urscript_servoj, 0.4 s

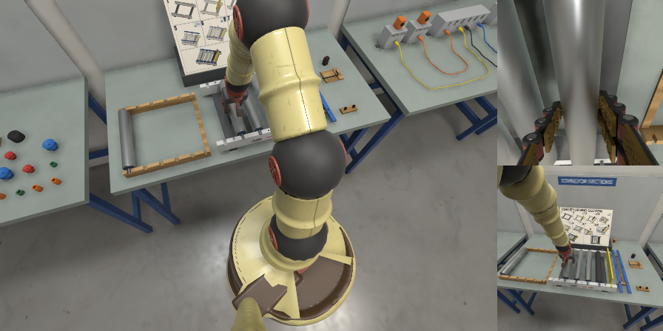R joints 22 18 33 100 5 5 -5, 612 -228 86, 38 -15 -91, 36 93 0, 47. Torso joints 281. Base. Camera 28 150 901, 34 -28 -90, -62 -78 0
servoj([0.3793, 0.3088, 0.5827, 1.7401, 0.0877, 0.0849, -0.0920])
rq_move(165)
set_torso([0.281])
set_base([0.000, 0.000, 0.0000])

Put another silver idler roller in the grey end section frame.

servoj([0.3788, 0.3148, 0.5889, 1.7376, 0.0958, 0.0769, -0.0995])
rq_move(184)
set_base([0.000, 0.000, -0.0001])
